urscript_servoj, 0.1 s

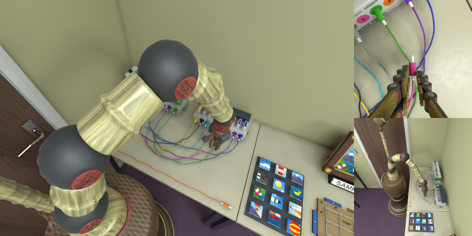R joints 28 19 35 93 -1 27 4, 534 -263 903, 8 -5 -100, -50 -86 0, 13. Torso joints 267. Base. Camera 60 -253 1708, 54 25 -80, 44 -90 2
servoj([0.4801, 0.3393, 0.6058, 1.6245, -0.0154, 0.4781, 0.0618])
rq_move(230)
set_torso([0.267])
set_base([0.000, 0.000, 0.0000])

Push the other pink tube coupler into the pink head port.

servoj([0.4496, 0.3871, 0.5832, 1.5641, 0.0106, 0.5144, -0.0957])
rq_move(255)
set_base([0.000, 0.000, -0.0001])
